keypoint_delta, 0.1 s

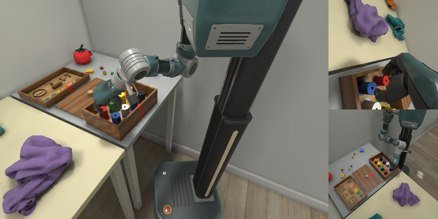R -190 435 470, -7 96 27, -97 0 -24, 26, tips 15 18 124, 15 75 126, 7 43 74, -10 40 66, -22 39 60. Base. Camera 550, 2 67 74, 100 -3 0

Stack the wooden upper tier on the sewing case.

R493494506496500498505500501t500504500i500495500m500500500r500500500l500500500 B500500500
